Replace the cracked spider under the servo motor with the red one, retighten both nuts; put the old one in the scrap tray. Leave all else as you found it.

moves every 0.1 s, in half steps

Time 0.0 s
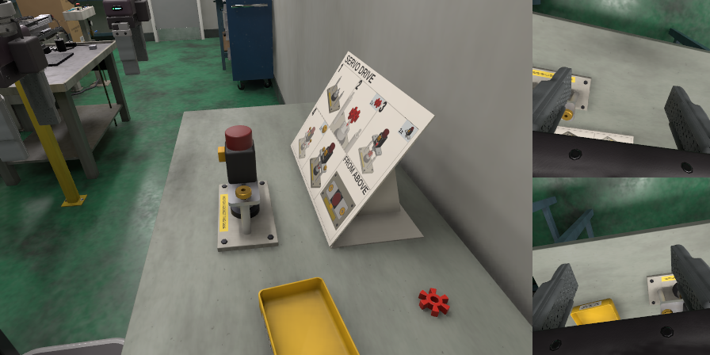C533 R420547354501600500488500599094e365455331 L430548437501600500488500599094e369457425

R498498500 L498498500
B504500500
B513502500
B526503500
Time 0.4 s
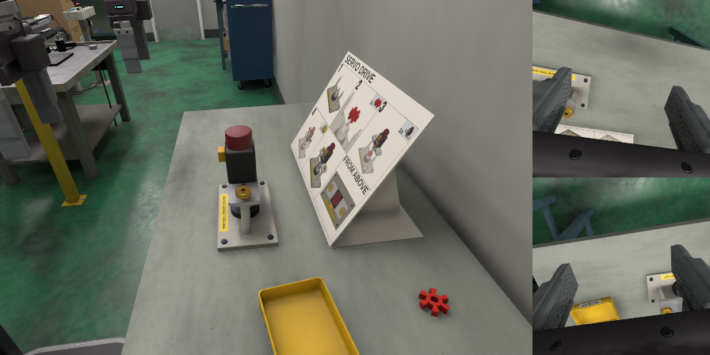C533 R422547355501600501488500599094e367455331 L432547438501600500488500599094e371457425

B539505500
B549506500
B556507500
B560507499
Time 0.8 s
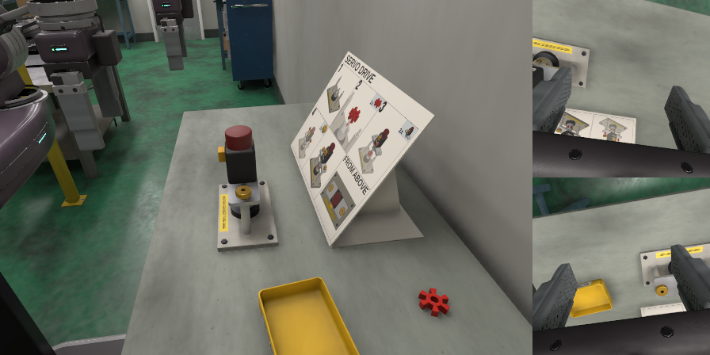C533 R445548360500600500488500599094e387455336 L454548443500600500488500599094e390457430

B561507499
B558507500
L496498498 B552507500
B543505500
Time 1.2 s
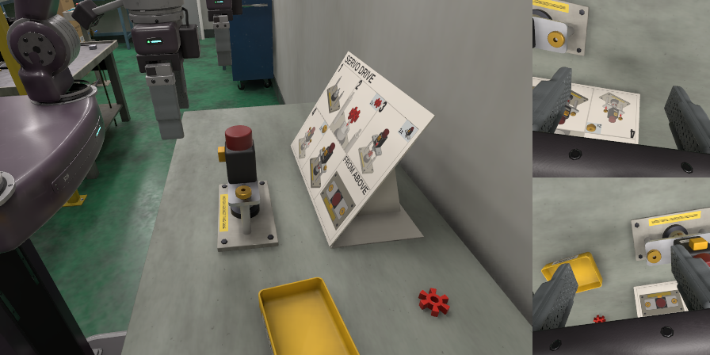C533 R468548366500600500488500599094e410455342 L477548449500600500489500599094e414457436

B532504500
B519502500
hold
R492498496
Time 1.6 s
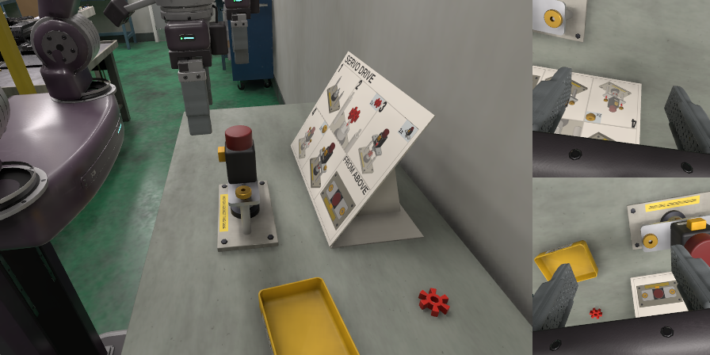C533 R475547368500600500488500599094e418455343 L484548450500600500489500599094e422457438

hold
hold
hold
hold
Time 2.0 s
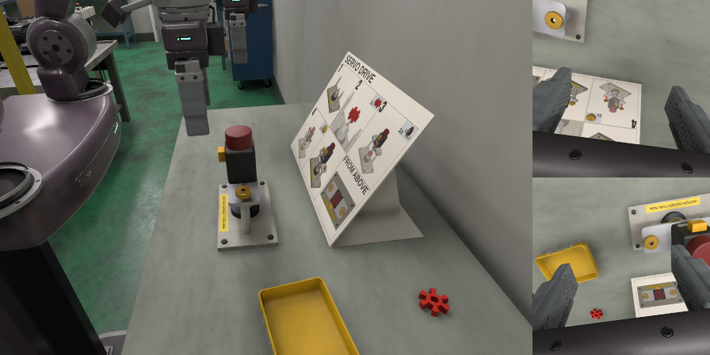C533 R474548367500600500488500599094e419455344 L483548450500600500489500599094e423457438

hold
hold
R498506502500494500460 L496506490500522500460
R504516506500488500460 L498518480500548500460
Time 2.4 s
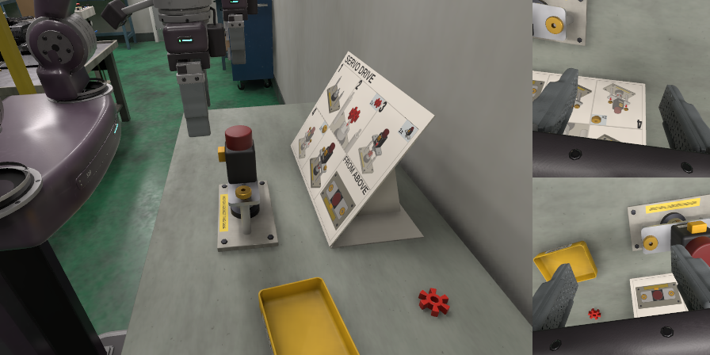C533 R474549368500600500485500599079e419455344 L483549449500600500499500600067e423457438

R510528510500482500460 L502528470500572500460
R514534514500478500474 L501534464500590500484
R514542516500472500500 L499538462500598500500
R516548518500468500500 L497538462500600500500
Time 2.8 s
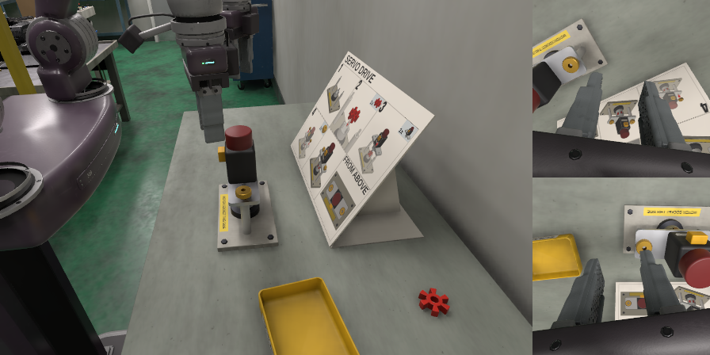C533 R477556370500600500471500596038e426457347 L484556442500600500553500585038e426459436

R518552520500466498500 L497538460498600500500
R518554522502464498500 L499538460498602500500
R518552522502464500500 L499536460498600500500
R518552520500464500500 L497536460498600498500
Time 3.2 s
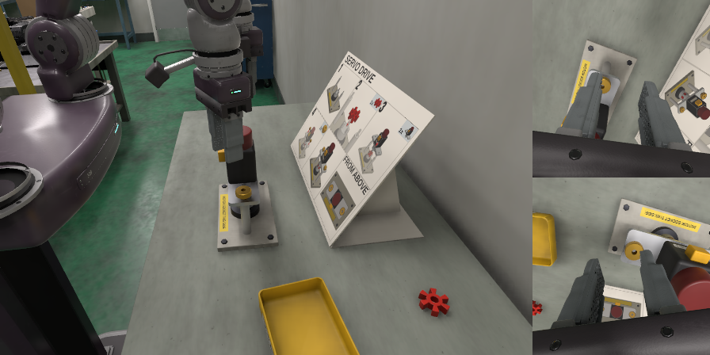C533 R481567375500600500448500585038e436462353 L484564434499600500596500527038e431461433

R516552520500468498500 L497538460498600498500
R512550516502474498500 L497540462500600500500
R510544510502482498500 L499542462500600500500
R506538506500490500500 L499546462498594500500
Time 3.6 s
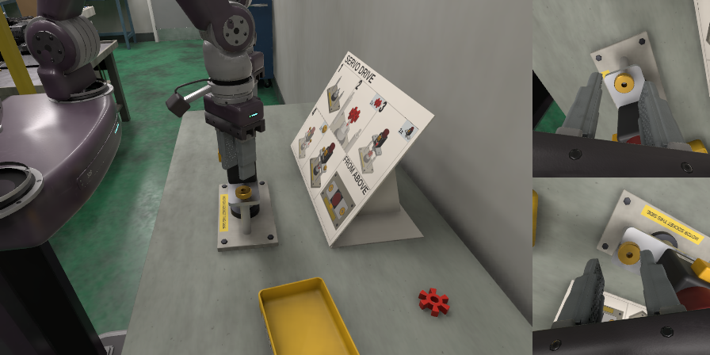C533 R485579378500600500432500573038e445467358 L484575425499600501585501447038e437464429

R500530502500494500500 L500550472498566498500
R498520500 L498548486498536498500
L498528496500514498500
hold
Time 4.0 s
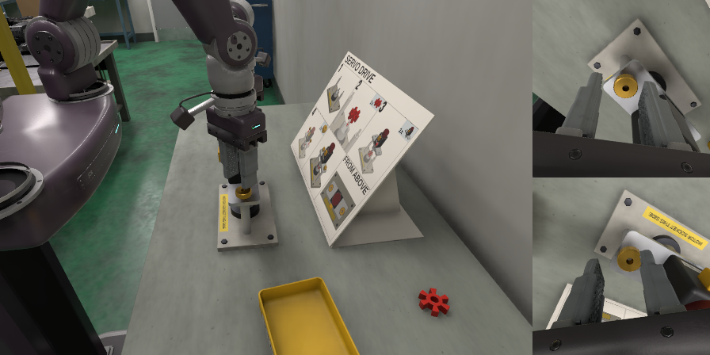C533 R485583378500600500430500572038e447470360 L484583422500600500569500428038e442469427

L498498500
hold
R498500500
hold
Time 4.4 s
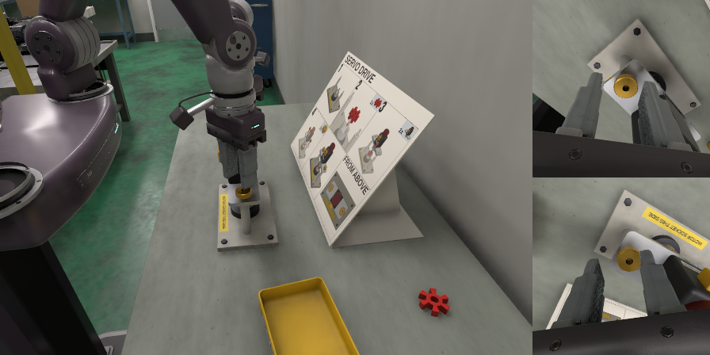C533 R485583378500600500430500572038e447470360 L484583422500600500570500428038e442469427

hold
L498496498
hold
hold
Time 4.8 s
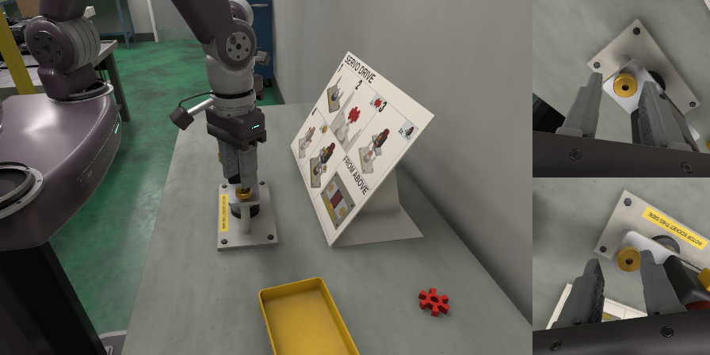C533 R485583379500600500430500572038e447470360 L484582422500600500570500428038e442469427

hold
R498520508 L498514492
R496540514500502500500 L496530484500502500500
R496548512 L498538484
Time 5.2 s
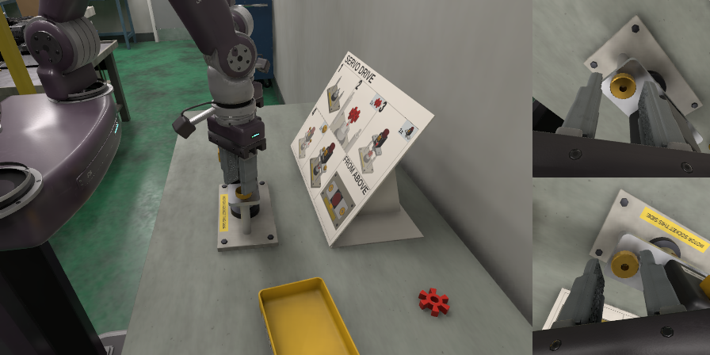C533 R485589380499600499431500572038e450473362 L484587420500600500569500428038e444470426

R498540506 L498538488
R498524500 L496534492
R498508498502500498462 L496528496
L496516500
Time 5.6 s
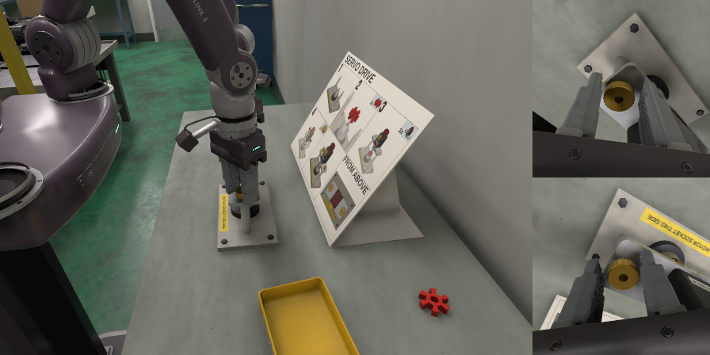C533 R485593381500600500431500572038e453476364 L484593418500600500569500428038e449475424

R498498500 L498506500
R498498500500500500500
R498498498500492500500 L500498498500500500462
R502498498500450500500
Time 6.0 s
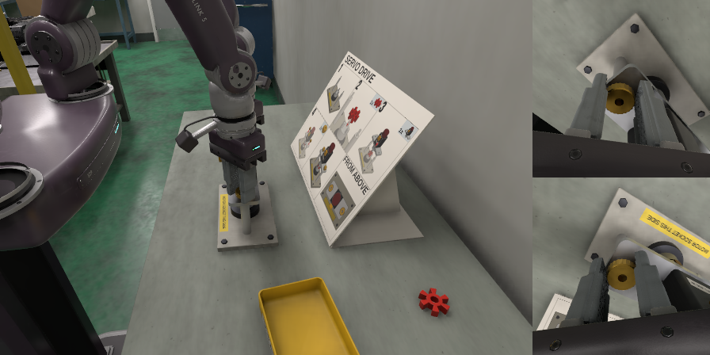C533 R485593381500600500426500568028e453476364 L483594419500600500569500428029e450476424

R504498496500404500500 L498498500500492500500
R506498496500382500500 L496498500500450498500
R506498498500378500500 L494498502500404498500
R506498500500378500500 L492498502500382500500
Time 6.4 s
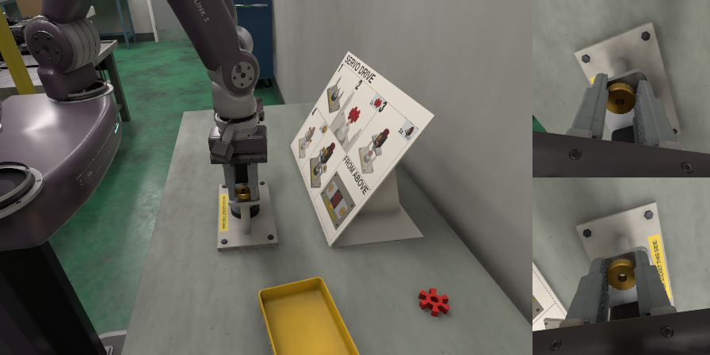C533 R486593380500600500401500489028e453477364 L483594419500600500594500466028e449475424

R506498502502378502500 L492498500500378500500
R506498502502380502500 L492498498500378500500
R506498504500388500500 L492498496500378500500
R504498502500428498500 L492498496500380500500
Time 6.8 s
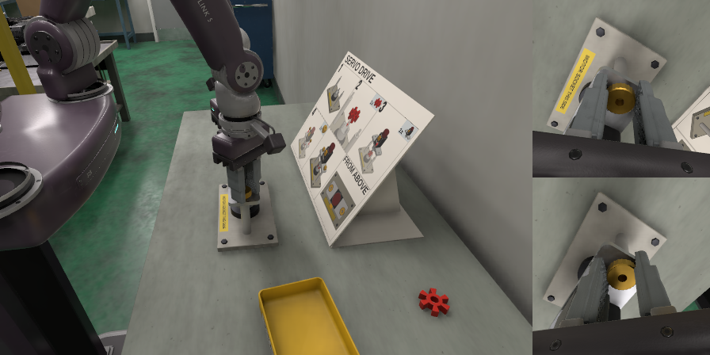C533 R487593381500600500440500420028e454477364 L481594419500600500585500552028e449475424

R502498500500480500515 L494498494500388500500
R500498498500544500509 L496498496500428500500
R496500496500594498500 L498498498500478500514
R492500496500618498500 L500498502500542500509
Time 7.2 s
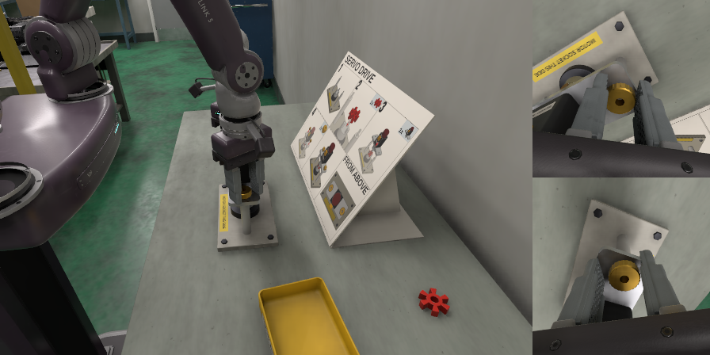C533 R487593381500600500420500440037e454477364 L481594418500600500557500582028e448475424

R490498496500624500500 L504498504500594500500
R490498498498624500500 L504498504500618500500
R490498500498622500500 L504498502500624500500
R490498502500620500500 L504498500500624500500
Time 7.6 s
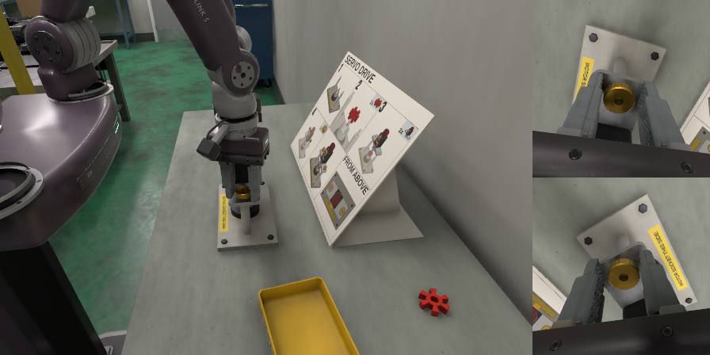C533 R486593380500600500403500525037e453477364 L482594419500600500598500519037e448475424

R492498502500604500462 L504500498500624500500
R496498500500524500500e498500502 L504500498498622500500e510500498
R502498498500434500500 L504498498498604500462
R506498496500388500500 L500498500500522500500
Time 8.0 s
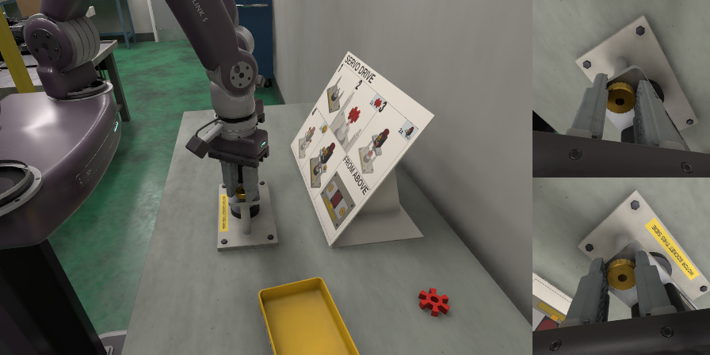C533 R486593381500600500406500534028e453477364 L483594419500600500577500437028e450475424

R506498498500378500500 L496498502500434498500
R506498500500376500500 L492498502502388498500
R508498500500376500500 L492498500502378500500
R506498502500380502500 L492498498500378500500
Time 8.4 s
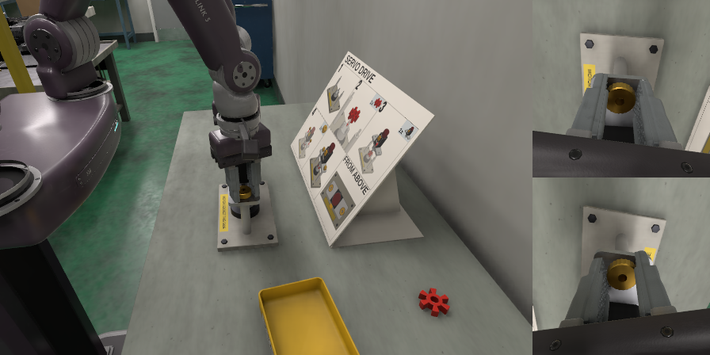C533 R487593381500600500414500448028e453477364 L482594419500600500600500510028e449475424

R506498504500388502500 L492498498500378500500
R504498502502426500500 L492498496500378500500
R502498500500478500515 L494500494500386500500
R500498498500544498509 L496500496500426500500
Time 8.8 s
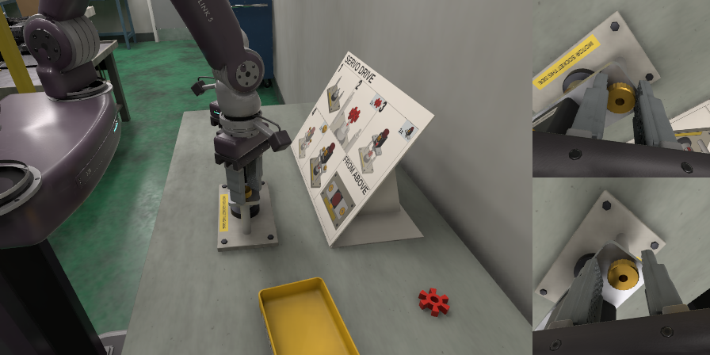C533 R488593381500600500440500420041e454477364 L481594418500600500560500580028e448474424

R496500496500594498500 L498500498500480500515
R492500496500618498500 L500500502500544500510
R490498496500624500500 L502500504498594500500
R490498498500622500500 L504498504498618500500
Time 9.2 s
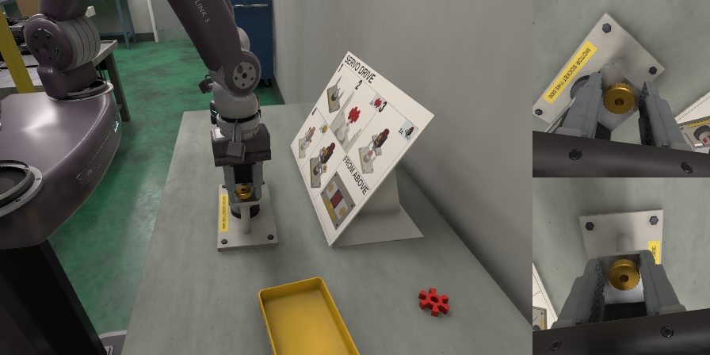C533 R487593380500600500400500492037e453477363 L481594419500600500586500550038e449475424

R490498500498622500500 L504496502500622500500
R490498502498622500500 L504498500500622500500
R492498502500606500462 L506498498500624500500
R498498500500522500500 L506498498500622500500
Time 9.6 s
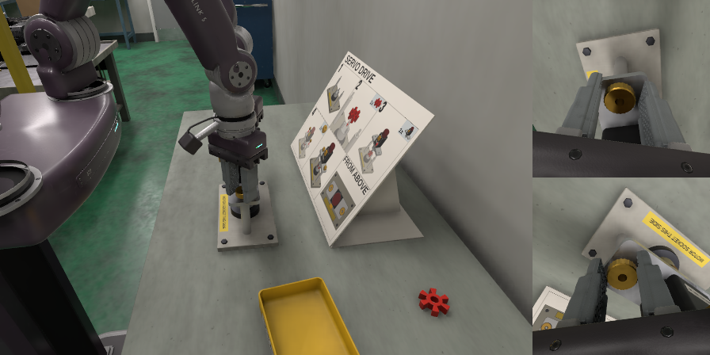C533 R485593381500600500423500564029e452477364 L483594419500600500593500464038e449475424

R502498496500434500500 L504498496500604500462
R506498496500388500500 L500498498500522500500
R506498498500376502500 L496498502500434498500
R506498500502374502500 L492498502500388498500
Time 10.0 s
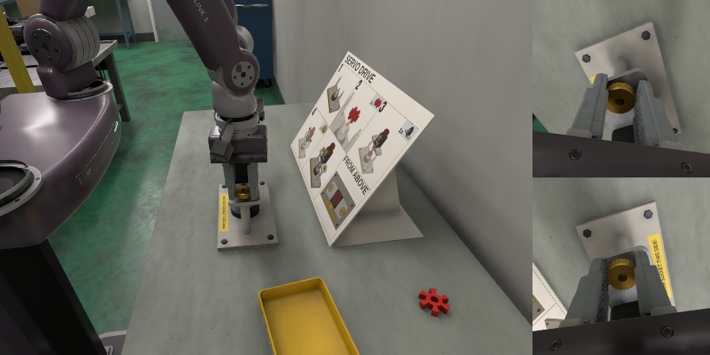C533 R486593380500600500400500490029e453477363 L483594419500600500594500466028e449475424

R508498500502376500500 L492498500500376498500
R506498502500378500500 L492498498500376500500
R506498504500386500500 L492498498500378500500
R504498502500426500500 L492498496500378500500
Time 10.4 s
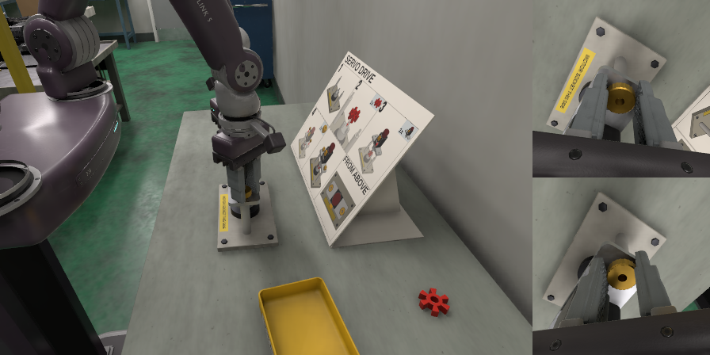C533 R487593381500600500435500424029e453477364 L481594419500600500590500543028e448475424

R502498500500480500515 L494498496500388500500
R500498498500544498509 L496498496500428500500
R498498496500596498500 L498498498500480500515
R492500496500620500500 L500498502500544500509
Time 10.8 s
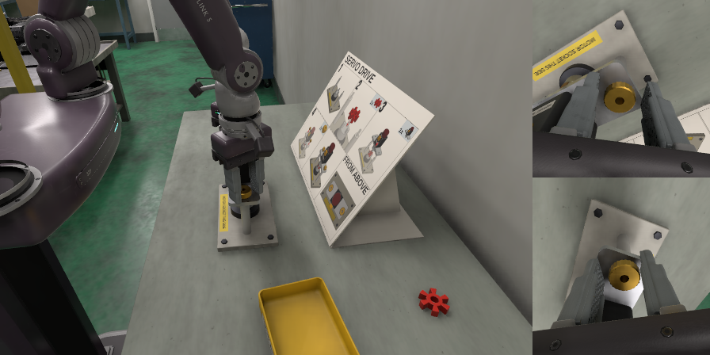C533 R487593381500600500414501450038e453477363 L481594418500600500560500580043e448475424

R490498496500622500500 L502500504500594500500
R490498498498622500500 L502500504500618500500
R490498500498622500500 L504498502500622500500
R490500502500622500500 L506498500500624500500
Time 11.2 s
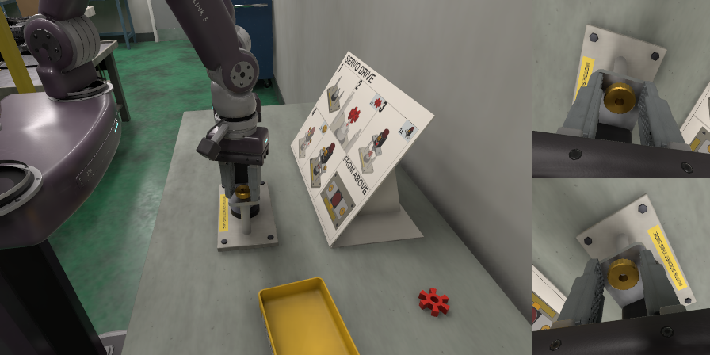C533 R486593381500600500407500536038e452477363 L482594419500600500600500508037e448475424

R492498502500606500462 L506498500500624500500
R498498500500522500500 L504498498500622500500
R502498498500434500500 L502498496498604500462
R506498496500388500500 L498498498500522500500
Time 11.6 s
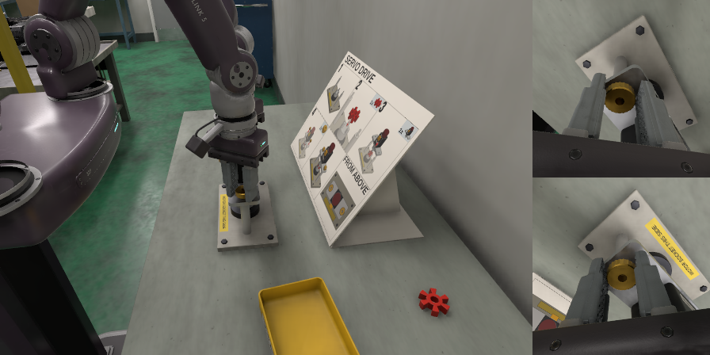C533 R486593381500600500406500534029e452477363 L483594419500600500577500437029e449475424

R506498498500378500500 L496498502500434500500
R506498500500376500500 L494498502500388498500
R508498500500376502500 L492498502502378498500
R506498502500378502500 L492498500502376500500
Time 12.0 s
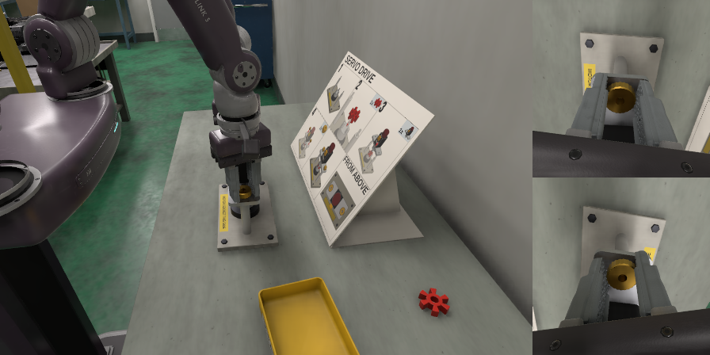C533 R487593381500600500415500448029e453477363 L482594419500600500600500510029e448475424

R506498504500388500500 L492498498500376500500
R504498502500428500500 L492498496500378500500
L492498496500386500500
L494500496500428500500
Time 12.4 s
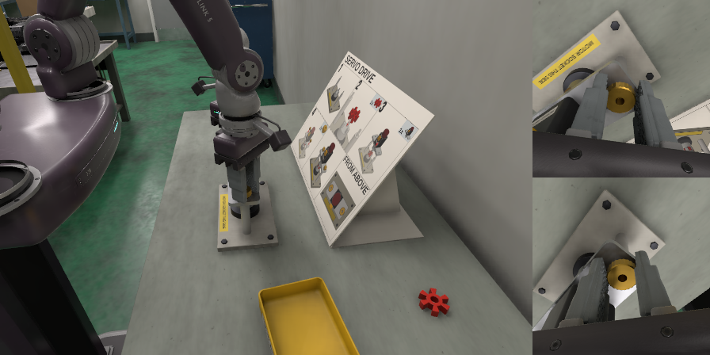C533 R487593381500600500444500417029e453477364 L481594418500600500560500580029e448475424

hold
L498500500
hold
R502498500500508500515 L498500500500508500515
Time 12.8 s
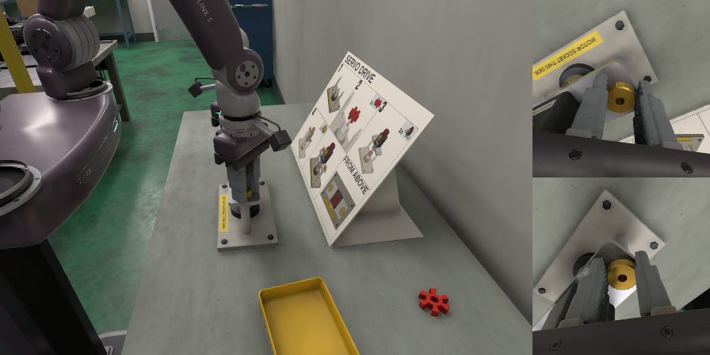C533 R487593381500600500444500417029e453477364 L481594418500600500556500583029e448475424

R498498498500550498509 L500500502500548500509
R494498494500594498500 L504498504500594500500
R490498494498618500500 L504496504500616500500
R490498496498622500500 L504496502500622500500
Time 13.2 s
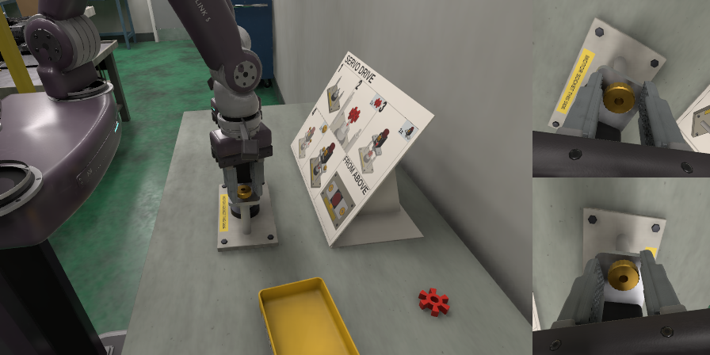C533 R487593380500600500404500471038e453477363 L482594419500600500595500530038e448475424

R490500500500622500500 L506498500498624500500
R492500500500622500500 L506500498498622500500
R492498502500622500500 L504500498500620500500
R492498502498604500462 L502498498500604498462
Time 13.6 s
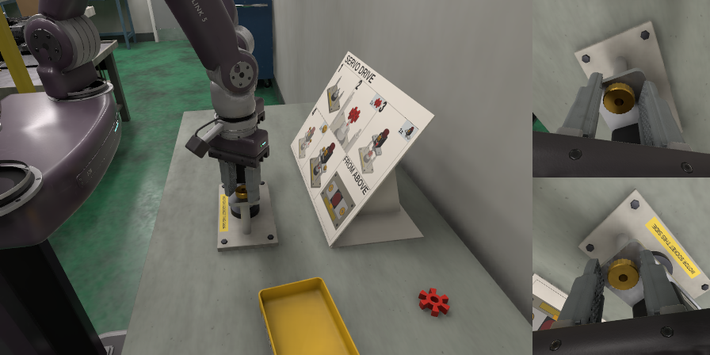C533 R486593381500600500411500546038e452477363 L483594419500600500589500454038e448476424

R496498500500522500500 L498498498500524498500
R502498496500434500500 L496498500500434500500
R504498496500388500500 L494498502500388500500
R506498498500378500500 L492498500500376500500
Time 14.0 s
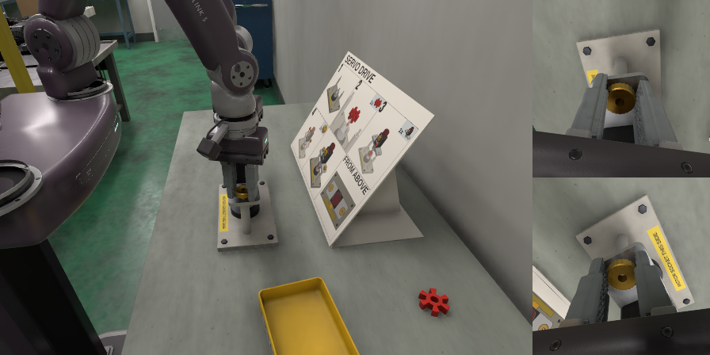C533 R486593380500600500401500512029e452477363 L482594419500600500599500487029e448476425

R506498498500378500500 L492498498502376500500
R506498500500378502500 L492498498502376500500
R504498502500376502500 L494498496502378500500
R504498502500388500500 L496498494500388498500
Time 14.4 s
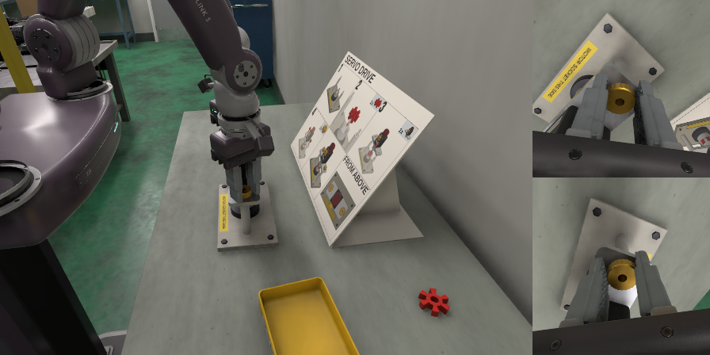C533 R487593381500600500421500439029e453477363 L481594419500600500579500561029e447475424

R502498502500428500500 L498498496500428498500
R500498500500480500514 L500498498500480498515
R498498496500544500509 L502498502500544500509
R494498494500594500500 L504498504500594500500
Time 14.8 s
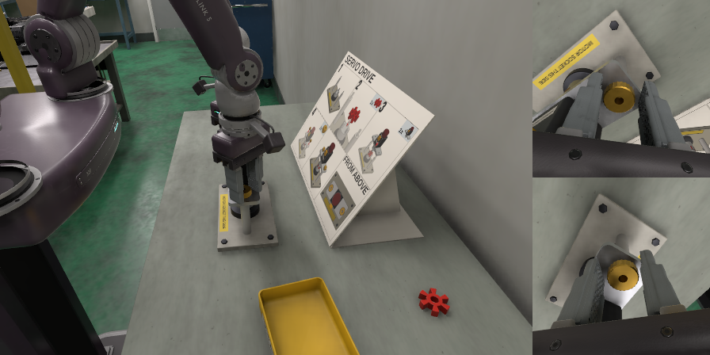C533 R487593381500600500427500432038e453477363 L481594419500600500573500568038e447475424

R492500496500618500500 L504498504500618500500
R490498498500622500500 L502498502500622500500
R490498500500622500500 L504498500500622500500
R492498500498622500500 L504498498498622500500
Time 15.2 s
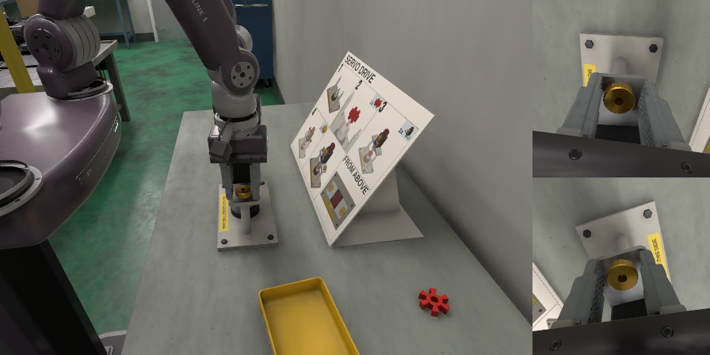C533 R486593380500600500400500503038e452477363 L482594419500600500600500497038e448476424

R494498502498620500500 L504498498498622500500
R494498502500604498462 L504498498500604500462
R496498500500524500500 L500498498500522498500
R502498496500434500500 L494498500500434498500
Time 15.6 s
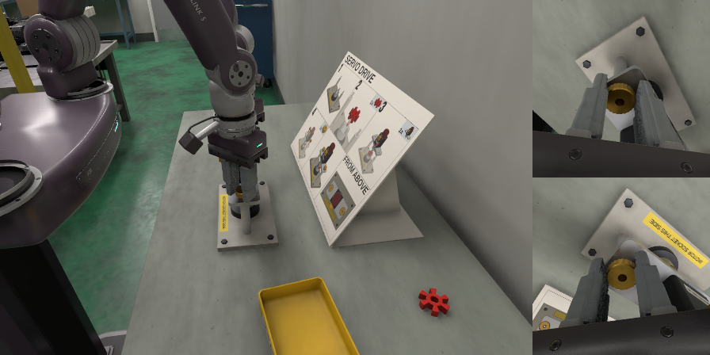C533 R485593381500600500420500560029e452477363 L483594419500600500580500440029e448476424

R504498496500386500500 L492498500500388500500
R506498498502378500500 L492498500500376500500
R506498498500378502500 L492498498502376500500
R506498500500376502500 L492498496502376500500
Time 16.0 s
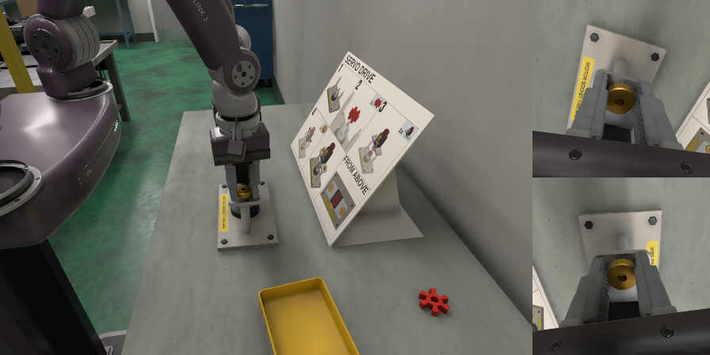C533 R486593380500600500405500468029e452477363 L482594419500600500595500532029e447475425

R504498502500378500500 L494498494500378500500
R504498502500388500500 L496498494500386498500
R502498502500428500500 L498498496500428498500
R500498500500480500515 L500500498500480498515
